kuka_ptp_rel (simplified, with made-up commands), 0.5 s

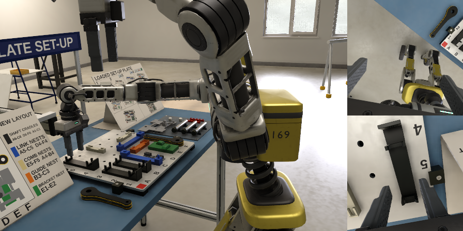R joints 84 17 -73 54 -104 98 58, 585 -146 945, 0 0 -100, 40 92 0, 42. L joints -14 147 52 80 -34 114 -143, 334 226 1313, 0 0 -100, 0 -100 0, 110. Torso joints 387. Base. Camera 150 864 1403, 7 -95 -31, -100 -6 -4

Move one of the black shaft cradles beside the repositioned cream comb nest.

R: PTP_REL {A1 -3.96, A2 0.21, A3 -1.30, A4 0.18, A5 -1.42, A6 -4.26, A7 -0.01}
